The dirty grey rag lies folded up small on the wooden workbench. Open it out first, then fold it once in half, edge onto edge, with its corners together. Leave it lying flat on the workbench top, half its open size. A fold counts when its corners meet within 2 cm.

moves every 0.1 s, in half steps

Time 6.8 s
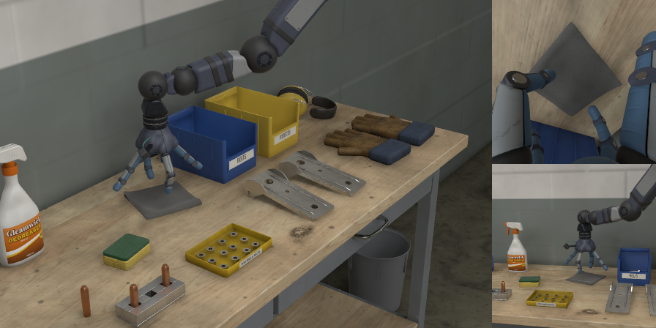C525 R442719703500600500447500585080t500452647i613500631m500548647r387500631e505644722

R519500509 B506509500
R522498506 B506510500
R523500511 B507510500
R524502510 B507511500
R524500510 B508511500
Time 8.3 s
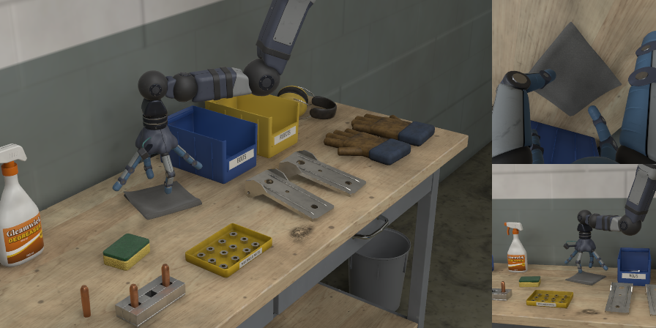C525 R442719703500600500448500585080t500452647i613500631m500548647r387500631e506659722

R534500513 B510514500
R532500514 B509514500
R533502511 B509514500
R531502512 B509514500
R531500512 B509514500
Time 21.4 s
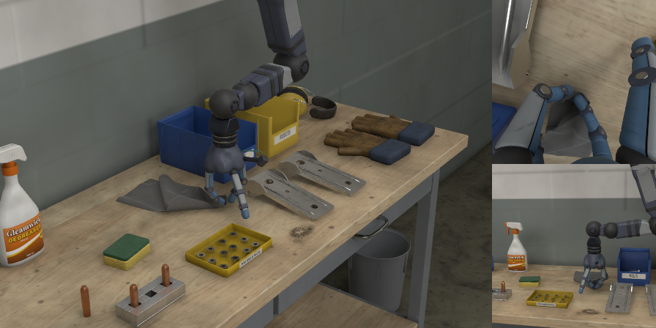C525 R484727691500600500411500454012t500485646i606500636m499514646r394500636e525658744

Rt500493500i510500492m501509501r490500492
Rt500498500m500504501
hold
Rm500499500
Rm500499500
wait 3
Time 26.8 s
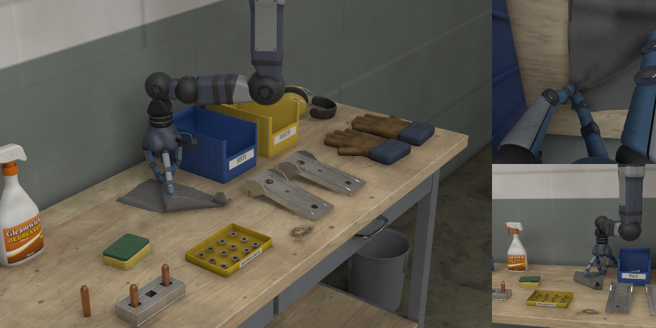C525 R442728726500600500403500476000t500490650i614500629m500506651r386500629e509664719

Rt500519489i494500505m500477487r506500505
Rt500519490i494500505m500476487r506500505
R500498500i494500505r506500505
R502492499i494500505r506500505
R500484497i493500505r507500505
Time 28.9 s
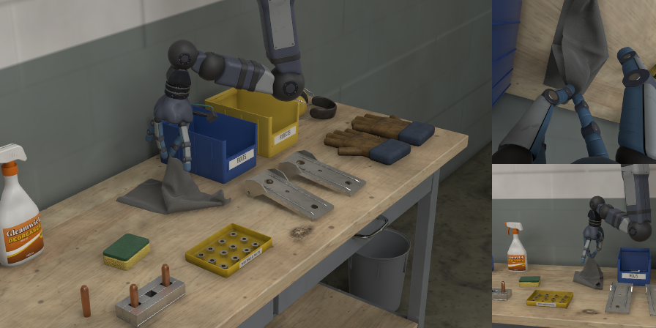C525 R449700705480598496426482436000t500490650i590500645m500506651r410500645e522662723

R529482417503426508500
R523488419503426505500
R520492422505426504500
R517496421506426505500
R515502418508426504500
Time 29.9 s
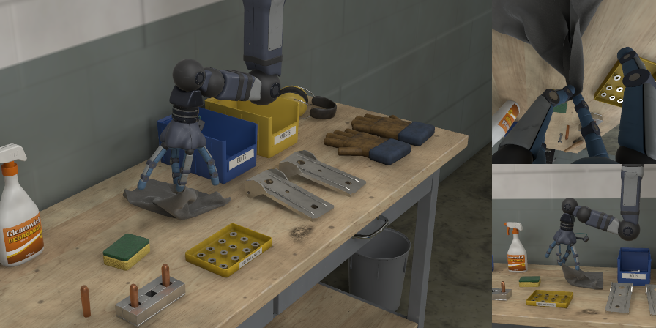C525 R458703662489599488549495413000t500491650i590500645m499506651r410500645e505664718

R498542432513428498500
R496552436513428498500
R497562438514432495500
R500572438514436495500
R503570449509448496500
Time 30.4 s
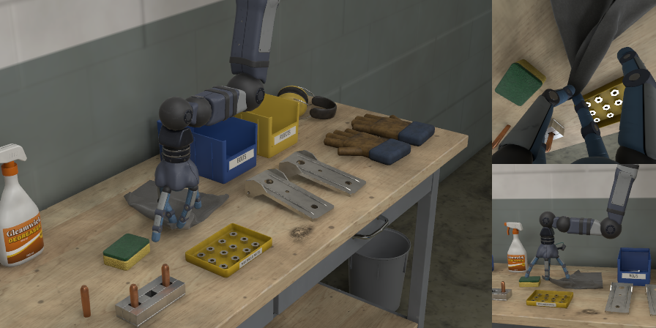C525 R458718645498600497592501461000t500491650i590500645m499506651r410500645e495661702

R504558465505468497500
R503538480503484498500
R500516493
R500504500
hold
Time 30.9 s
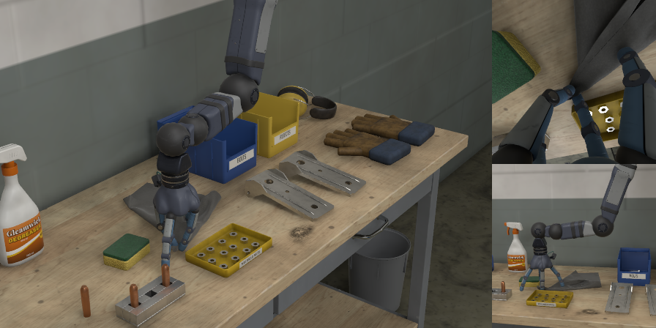C525 R458727640500600500597500476000t500491650i590500645m499506651r410500645e493660697

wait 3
Rt500516491i502500499m501478488r498500499
Rt500507494i512500494m501491493r488500493
Rt500496496i518500490m501505495r482500489
Rt500492497i517500490m501515498r485500491
Rt500491498i513500491m501512496r487500491
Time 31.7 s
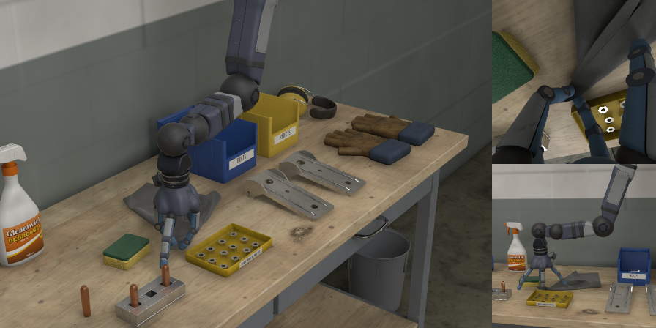C525 R459727640500600500597500476004t500489646i605500637m500509647r396500637e493660697

Ri508500493r490500492
Rt500498500i506500495m500503499
Rt500500501m500500501r495500496
Rm500499501
hold
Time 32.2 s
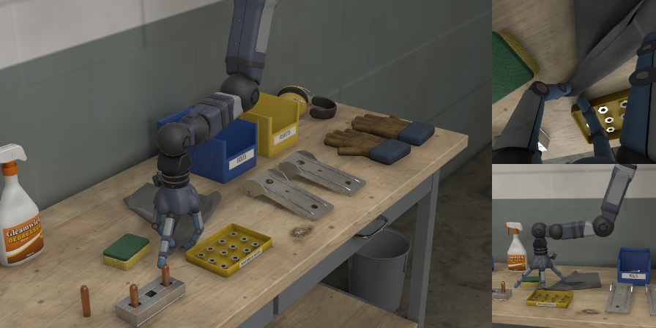C525 R459727640500600500597500476019t500483647i614500630m500517647r385500629e493660697

hold
Ri501500499
hold
R500482500t500497500m500503500
R500448500500504500500t500494500m500507500
R495434513500528500500t500490500m500510500
R485444538500564500500m500509500
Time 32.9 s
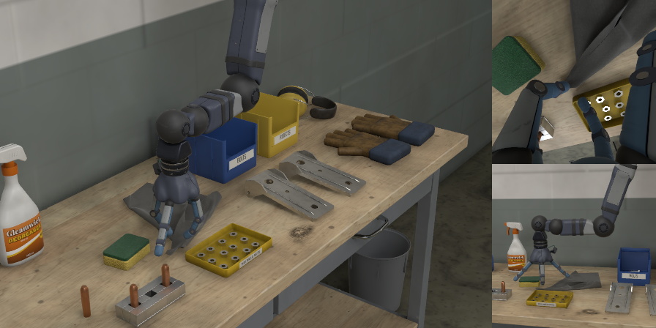C525 R458720640500600500596500472025t500479647i613500630m500520647r385500629e493660698

R480462561500590500500
R477476571502600499500
R478486572502602499500
R481492570500600500500
R487498568500600500500
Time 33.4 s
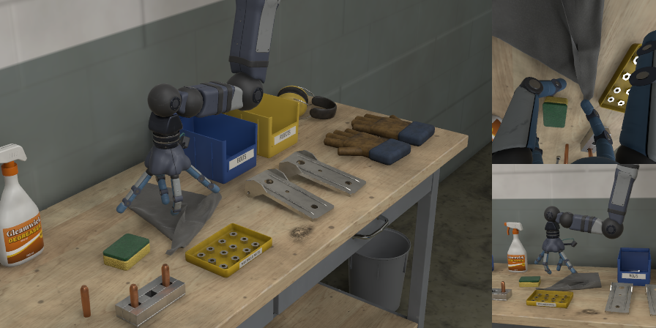C525 R453711658500600499534499406039t500472647i613500630m500528647r385500629e496662708

R488500565502600499500
R491502563502600499500
R494504563501600502500
R498506563501598502500
R499506560500598500500
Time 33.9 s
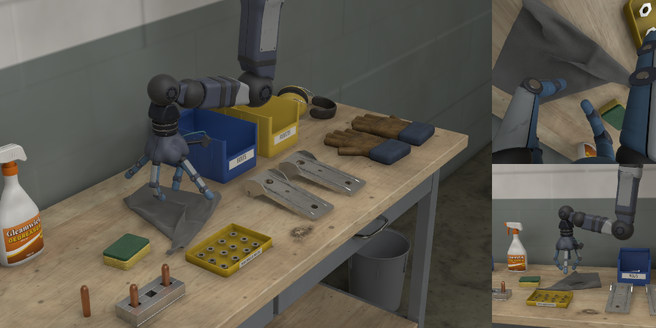C525 R451712674500600500452500412039t500472647i613500630m500528647r385500629e502664716

R502506558500600500500
R507508554502600499500
R509510550502600499500
R510512545500600500500
R514518544501600502500
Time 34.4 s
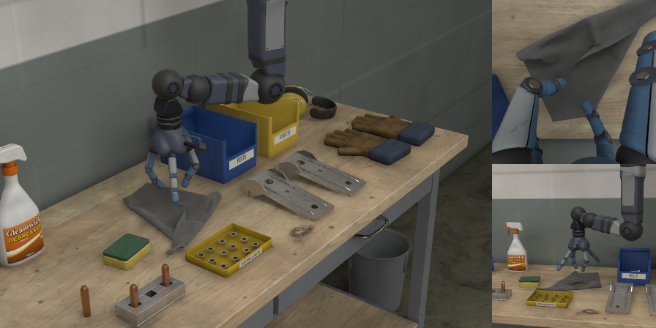C525 R452714689500600500401500487039t500472647i613500630m500528647r385500629e510664721

R515522541501600502500
R513522535500588500500
R511518526500568500500
R507512517500544500500
hold
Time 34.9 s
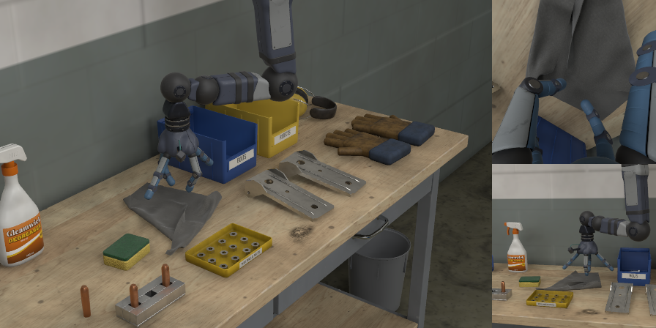C525 R456719699500600500422500563039t500472647i613500630m500528647r385500629e517663724

hold
hold
R501516502500498500500
R501532502500494500500
R502538503500492500500
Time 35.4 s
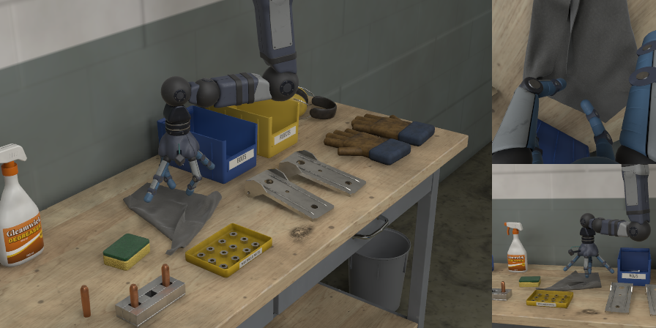C525 R456722699500600500422500563039t500472647i613500630m500528647r385500629e518663724

R501534504500494500500
R502526503500496500500
R501516502
R500508500
hold
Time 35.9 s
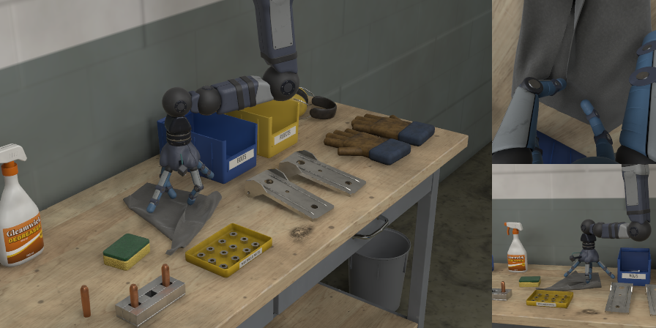C525 R456729700500600500420500560039t500472647i613500630m500528647r385500629e518663724

hold
R500500500
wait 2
Rt500504500m500496500
Rt500506500m500495500
Rm500495500
Rt500506500m500495500
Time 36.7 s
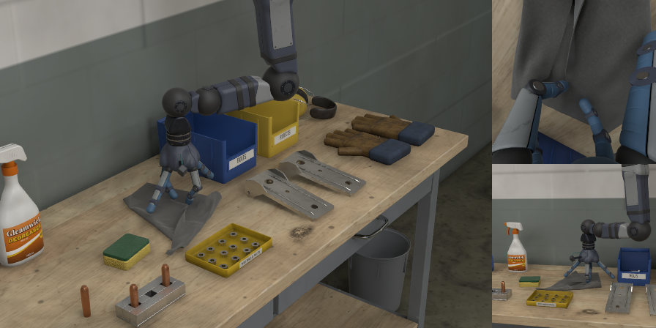C525 R456729700500600500420500560029t500478647i613500630m500523647r385500629e518663724

Rt500506500m500495500
Rt500506500m500495500
Rt500506500m500495500
Rt500506500m500494500
Rt500506500m500494500
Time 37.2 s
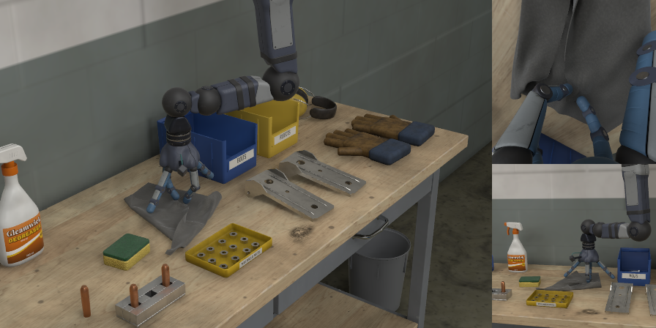C525 R456729700500600500420500560014t500487647i613500630m500517647r385500629e518663724

Rt500506500m500494500
Rt500506499m500494499
Rt500506499m500494499
Rt500506499m500494499
Rt500505500m500495500
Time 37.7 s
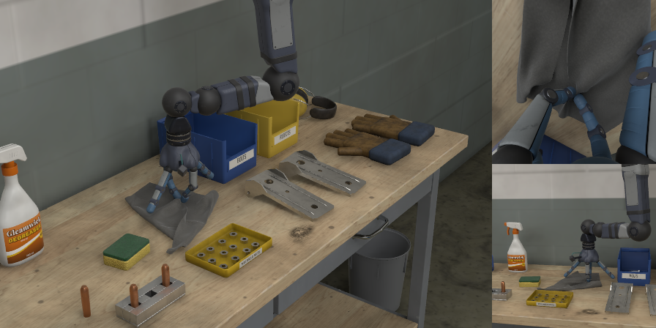C525 R456729700500600500420500560001t500494647i613500630m500510647r385500629e518663724

Rt500505500m500494500
Rt500503499m500493499
Rt500505497i501500499m500494497
Rt500508496i499500501m500491495r502500502
Ri497500502r504500504
Ri496500503r505500504
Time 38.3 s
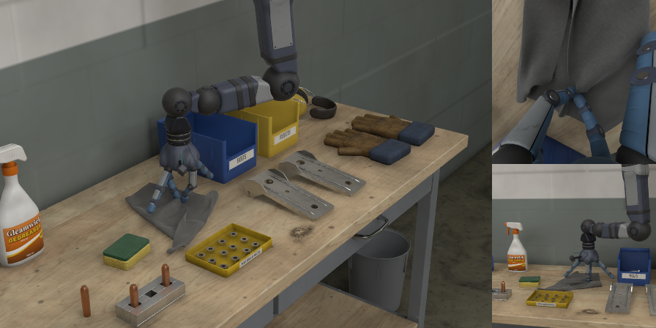C525 R456729700500600500420500560000t500494648i611500632m500510648r388500631e518663724

Rr505500504
Ri494500504
Ri494500504r505500503
Rt500510495i494500504m500486493r505500503
Rt500514492i495500504m500481489r507500505
R500500500t500515491i494500504m500479488r507500504
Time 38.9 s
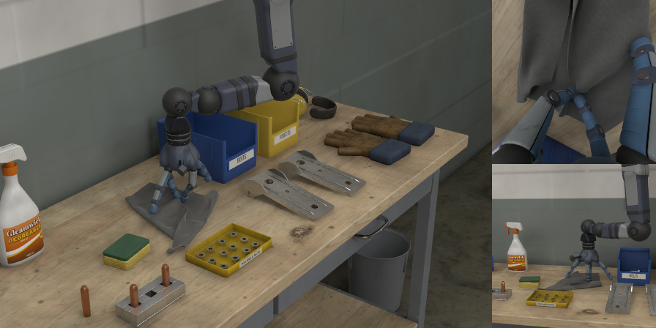C525 R456729699500600500420500560000t500495648i603500638m500510648r396500637e518663724

R500494500i493500504r507500504
R500486500i493500504r507500504
R499480498i493500504r506500503
R498480497i493500504r505500503
R497480495r506500503
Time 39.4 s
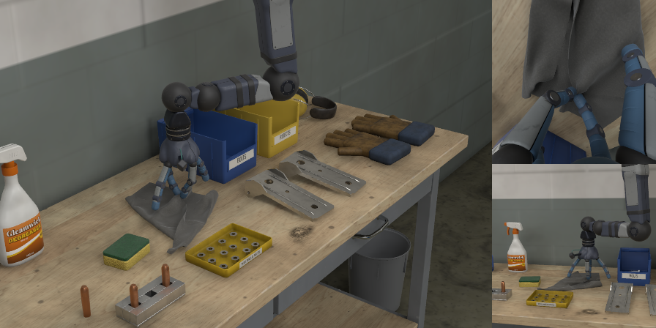C525 R456725699500600500420500560000t500495648i594500643m500510648r405500642e518663724

R498486497
R499494498r504500502
hold
hold
R493484493500482503500
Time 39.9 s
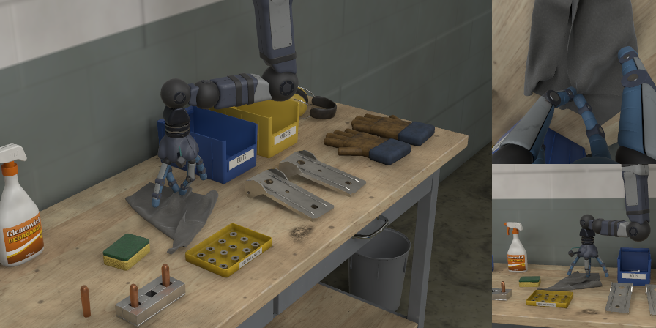C525 R455723699500600500420500560000t500495648i591500645m500510648r410500645e517663724

R484468482499460508500
R477458472498444511500
R473456470498436511500
R468460466500430510500
R467468464501430509500
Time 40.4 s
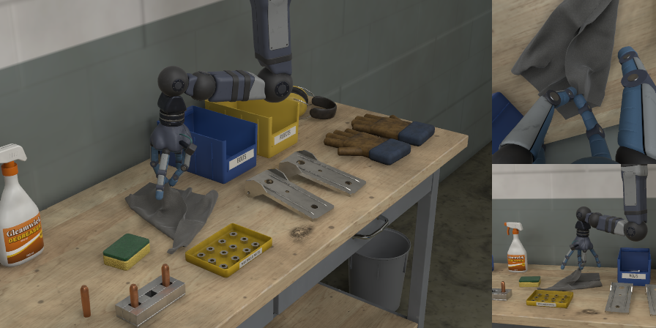C525 R449713692492600496401492512000t500495648i591500645m499510648r411500645e513663723

R463474462503430508500
R459480463503430508500
R456484463505430507500
R454488464505430507500
R453492465507428507500
